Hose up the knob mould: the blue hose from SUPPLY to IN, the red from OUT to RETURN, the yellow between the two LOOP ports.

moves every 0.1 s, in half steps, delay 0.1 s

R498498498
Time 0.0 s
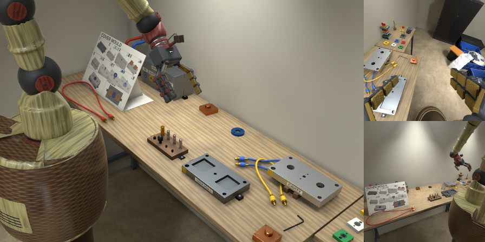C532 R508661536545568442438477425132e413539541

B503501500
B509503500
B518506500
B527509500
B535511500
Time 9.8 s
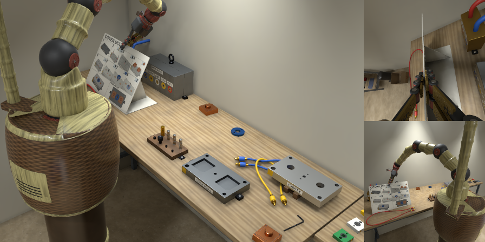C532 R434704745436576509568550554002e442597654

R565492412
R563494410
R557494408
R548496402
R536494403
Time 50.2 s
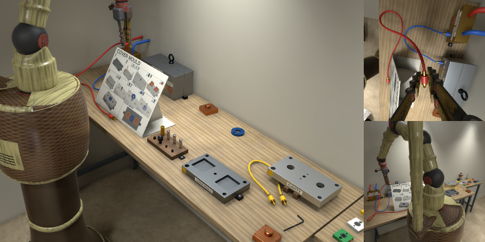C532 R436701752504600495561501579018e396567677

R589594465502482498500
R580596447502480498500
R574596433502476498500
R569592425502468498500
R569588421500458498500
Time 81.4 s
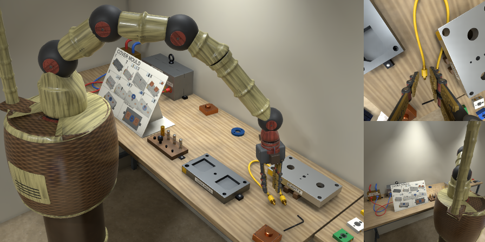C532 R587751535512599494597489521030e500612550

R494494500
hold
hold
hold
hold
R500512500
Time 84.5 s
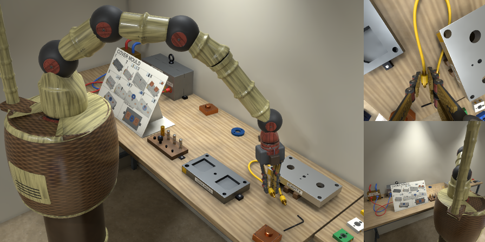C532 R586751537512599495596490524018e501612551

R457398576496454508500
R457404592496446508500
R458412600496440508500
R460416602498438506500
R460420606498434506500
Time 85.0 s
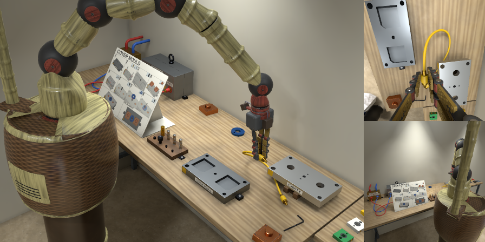C532 R577729555509599496581495559018e491590561

R460422608498432504500
R460424612498432504500
R460428614498430504500
R458432616498426504500
R458442620498422504500
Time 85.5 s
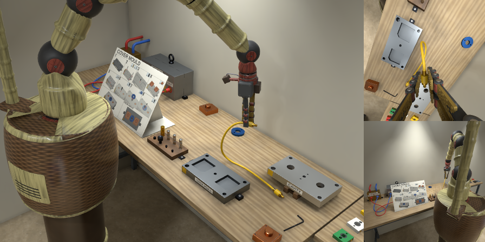C532 R567710582508600498536499593018e480575574

R458448622500420502500
R459456624500418502500
R459460624500416502500
R457462626500416502500
R455464626502416500500
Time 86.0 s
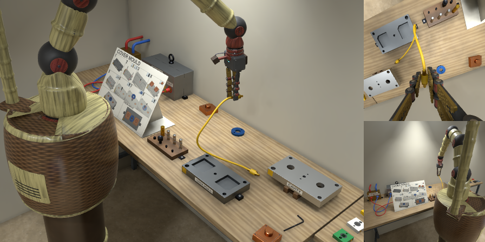C532 R556698616507600502460501592018e471567587

R451470626502418500500
R444480622500422500500
R436494620500428502500
R426506617502434502500
R420518611502442502500
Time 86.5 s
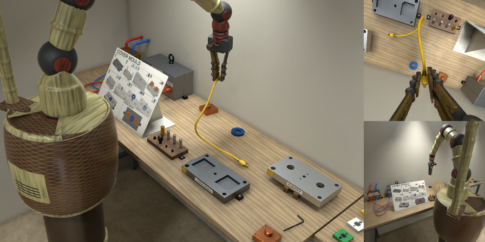C532 R543694647504600505412501547018e464565599

R416526603502448500500
R414532599500452500500
R412536597502454500500
R412540597502460500500
R413544595500468502500
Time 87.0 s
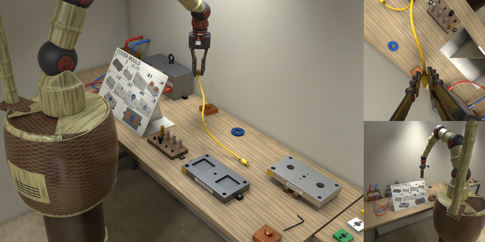C532 R522702673501600506400501504018e458568612

R415548593500476502500
R415552591500484500500
R415558589
R415562587500500500500
R419564585498508500500
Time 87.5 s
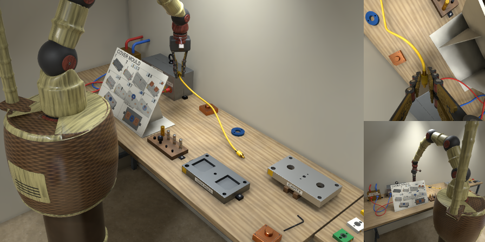C532 R501716697500600505401501489018e452576628

R421566583498514500500
R423570583500524500500
R425574581500536500500
R431576575500550500500
R440572564502564500500
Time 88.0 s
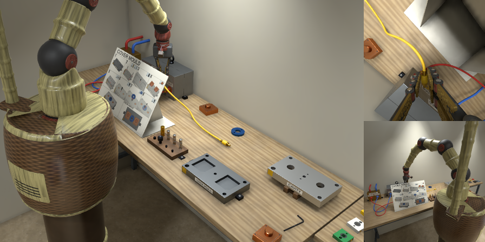C532 R481734718501600502400501508018e445592646

R454562548504570500500
R473544527506568498500
R488526510506562498500
R496516498506554498500
R498512496506546498500
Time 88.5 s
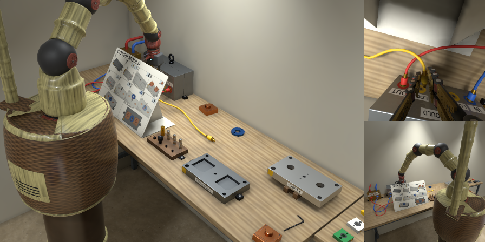C532 R472747728504600503420501560018e440604655

R498510496504538498500
R498506498502526498500
hold
hold
hold
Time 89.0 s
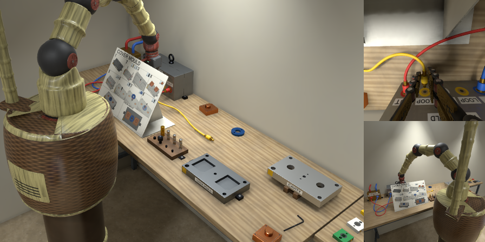C532 R472750727506600504436501577018e439605656

hold
hold
R502496496
R504496494
hold
hold
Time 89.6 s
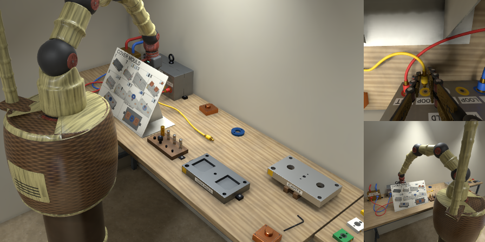C532 R472750727506600504436501577018e439605655

hold
R506494504500498502500
R512492512500496502500
R514494511
R512496508
R508498504
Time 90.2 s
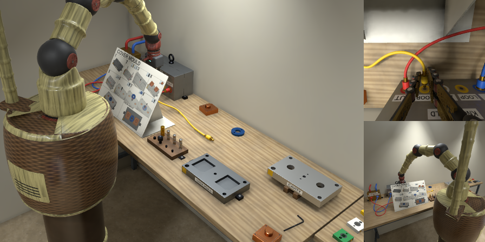C532 R474749729505600504434500576018e440607656

R506498502
R506498500
R506496502
R508494502
R510494504
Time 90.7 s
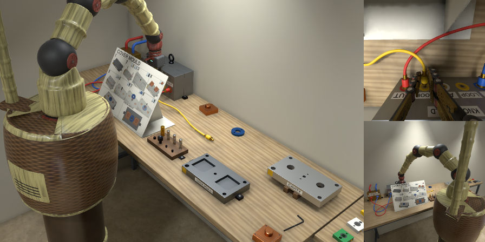C532 R475750730505600504434500575018e441608656

R514492507502500498500
R516492511
R521490515504500496500
R525488517
R525488519506502494500
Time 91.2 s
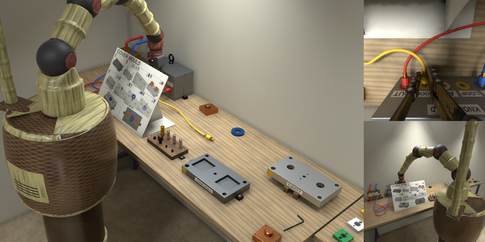C532 R476750731505600503434501575018e442610657

R529486521508502494500
R533484525
R537484529508500492500
R537484529
R533484525510502492500
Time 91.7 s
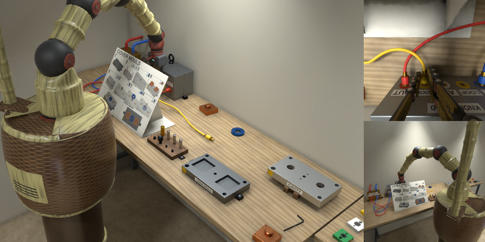C532 R477750731504600503434501575018e443612658

R519486513508502494500
R506488502506502496500
R498490494
R492494488502502498500
R491494486
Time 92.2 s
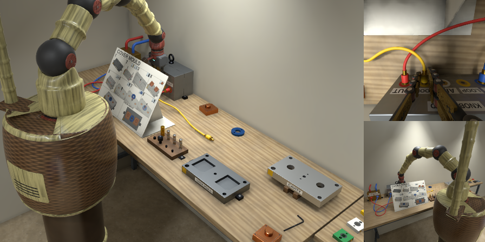C532 R478750732505600504434500575017e442610657

hold
hold
R496492494500500500500 B500500500
hold
hold
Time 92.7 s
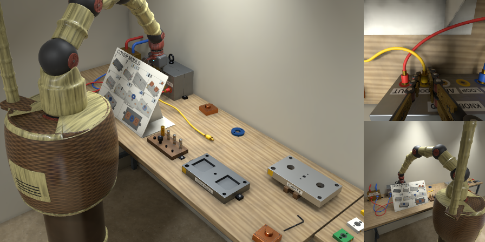C532 R478750732506600505434500575017e442609657

R498492494
R498492494500500500512
hold
hold
hold
hold
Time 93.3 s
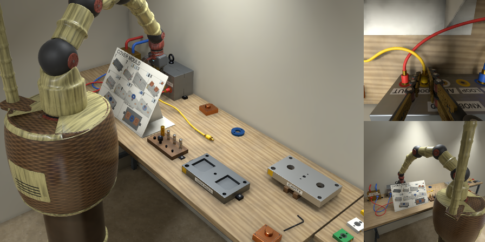C532 R478750732506600504434500575020e442609657

hold
hold
hold
R500486496
R496458488
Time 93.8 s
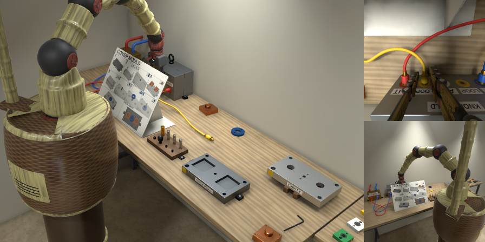C532 R478750732506600504434500575030e442609657

R499434470500504502500
R516430441498514504500
R539446415496526504500
R562466400496536504500
R574480393498544502500
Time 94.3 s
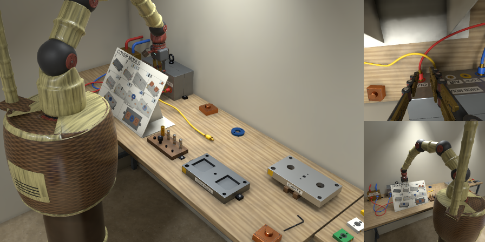C532 R482736720504600503444500583030e443596650

R580488391498550500500
R578488393498552498500
R578490391498552498500
R578490391500552498500
R578490391500552498500
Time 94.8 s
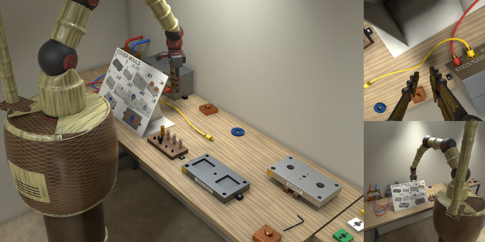C532 R502734693505600501484500599030e453588636

R578492391500550498500
R576494391498550498500
R574496391498552498500
R568500387498552498500
R560506386500552498500
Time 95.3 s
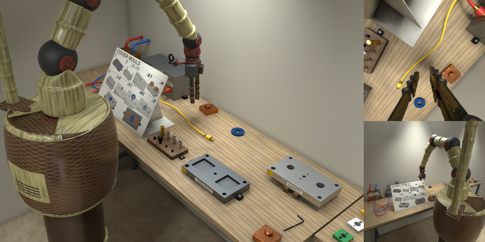C532 R522733666506600498529500596030e464585622

R550512386500550498500
R542518394498546498500
R532526405498540498500
R521536423498534498500
R512550448498522498500
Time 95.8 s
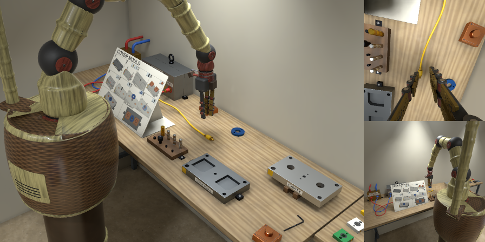C532 R534738639505600496564500577030e473586610

R505556472498512498500
R500552492
R498538498
R496520500
hold
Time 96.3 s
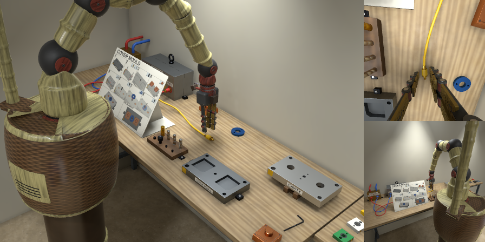C532 R535751634505600495570500571030e479594608

hold
hold
hold
hold
R494496502
hold
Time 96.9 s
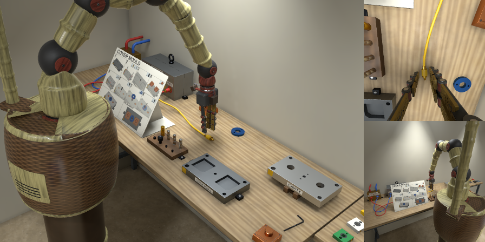C532 R535751634505600495570500571030e479595609

hold
hold
R498512498
R498528498500498500500
R498538498
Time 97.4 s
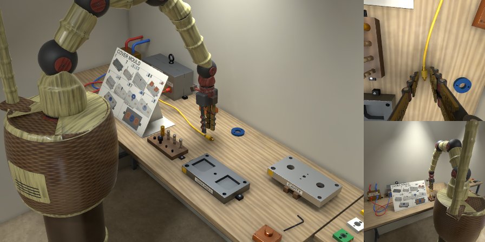C532 R535753634505600495570500571030e479595609

R500534500
R498526498
R496518498
R496508498
hold
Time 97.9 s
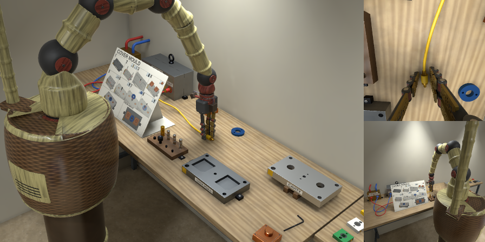C532 R535761634505600495569500572030e482602610

hold
hold
R498496500500500500470
hold
hold
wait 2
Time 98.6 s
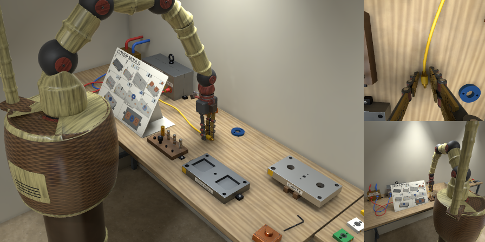C532 R535761634505600495569500572030e482603610

hold
hold
R498496498
hold
hold
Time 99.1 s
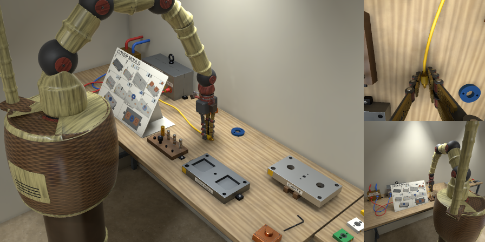C532 R535761634505600495569500572018e482603610

hold
hold
R498480500500498500500
R496450500
R493424514500484500500
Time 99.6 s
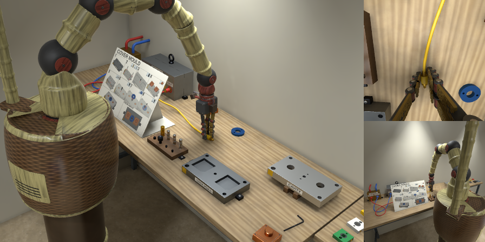C532 R535761634505600495569500572018e482602610

R485414535500460500500
R480418555500438500500
R476426565500426500500
R473434569498420502500
R471438571498420502500
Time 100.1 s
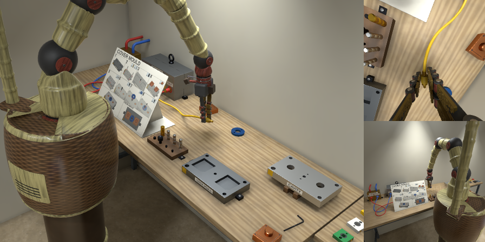C532 R531742644507600497537500593017e473588612

R467444571500420500500
R463448573502420500500
R461452576500420500500
R457456576500420502500
R451462582500418502500
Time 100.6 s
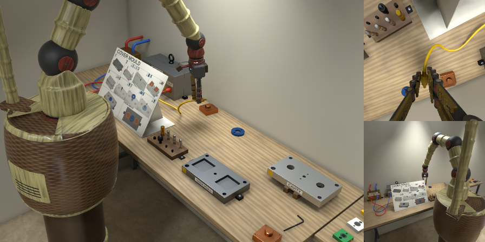C532 R523729663508600502468501595017e464580617

R445464588500418502500
R435470594500420500500
R426476599500424500500
R420484603500432502500
R416490603498440502500
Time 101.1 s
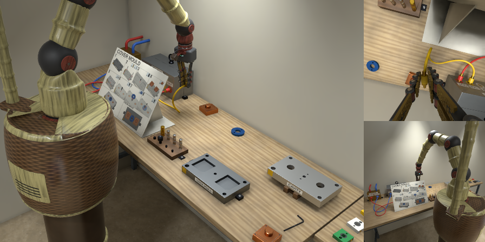C532 R509721685504600505415501552017e455578626

R414498601498448502500
R414504599500458500500
R414512597500468502500
R415520595500478502500
R417526595
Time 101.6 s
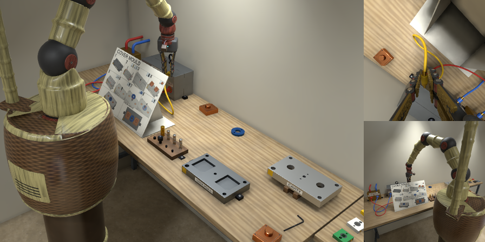C532 R488722711501600504401501512017e445583640

R417532595
R419540591500510500500
R421550587500522500500
R427560579500538500500
R435564570502552500500
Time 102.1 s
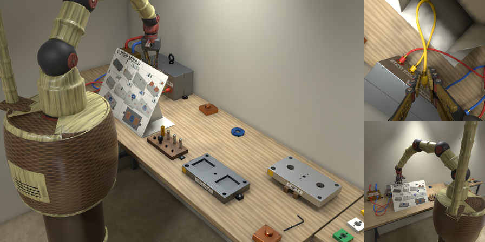C532 R466732736501600502401501513017e435598656

R448560554504560500500
R465548533506560500500
R481534515506558500500
R492522502506552498500
R496514498506544498500
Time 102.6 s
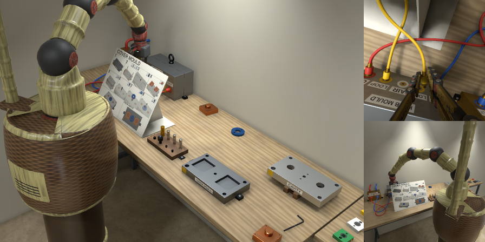C532 R454745748503600502415501553017e429613665

R498510498504536498500
R498506500504524498500
R500502498502512498500
hold
hold
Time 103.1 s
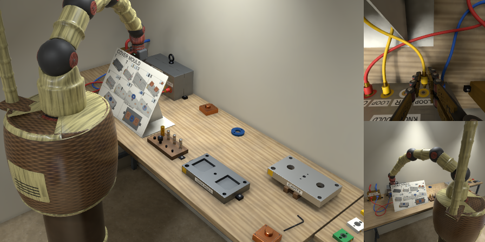C532 R453750749506600504436500576017e427615665

hold
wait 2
R502496496
hold
R504496494
hold
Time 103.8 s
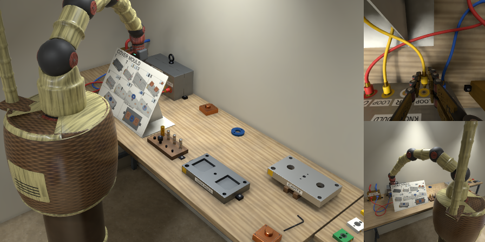C532 R454749749506600504436501577017e427614665

hold
hold
hold
R510496504500498502500
R520496509
R520496511500498504500
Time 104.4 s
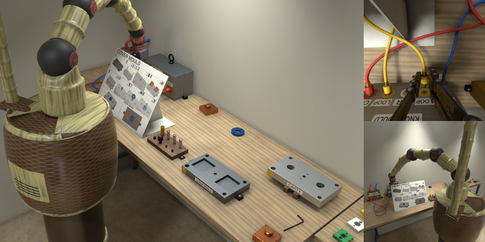C532 R454750749506600504436501577017e428615665

R514498507
R508498502
R506496500
R504498500
R506498502
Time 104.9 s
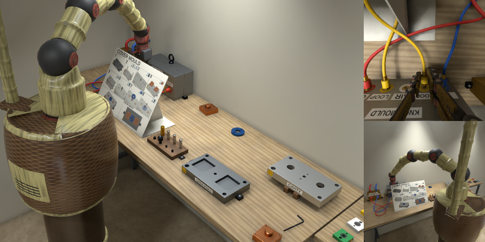C532 R458750751504600504435499576017e430618666

R506496504
R508494504
R512494508502500498500
R516492511
R519490513
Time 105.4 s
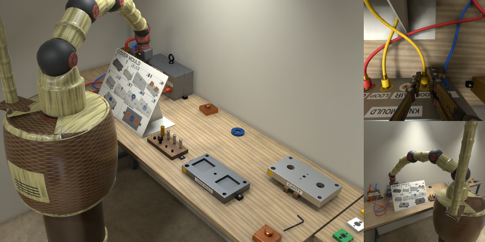C532 R459750752504600504435500576017e431620666

R521490515504500498500
R525488519506500496500
R527488521508500494500
R531486525
R529484523508500494500
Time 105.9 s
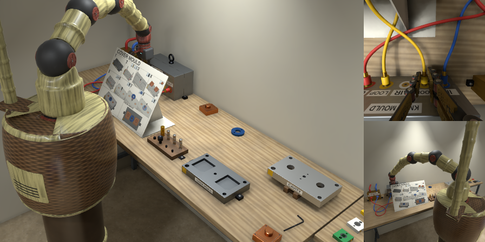C532 R460750753504600503435501576017e432623667

R531482525
R529482523
R519486515508500496500
R508488506506500496500
R500492498506500498500
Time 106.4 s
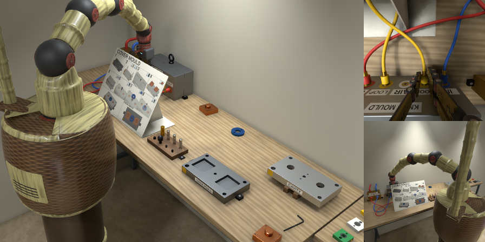C532 R460750753504600503435501576017e432624667

R492494492504500498500
R492496490
hold
hold
R496492494 B500500500
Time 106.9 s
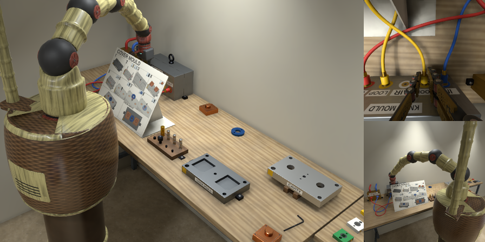C532 R460750753505600504435500576017e431620666

R496492494
hold
hold
R498492494500500500533
hold
hold
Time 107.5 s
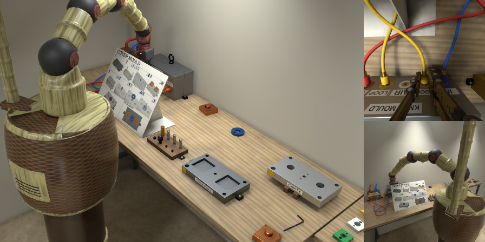C532 R460750753505600504435500576017e431620666

hold
hold
hold
hold
hold
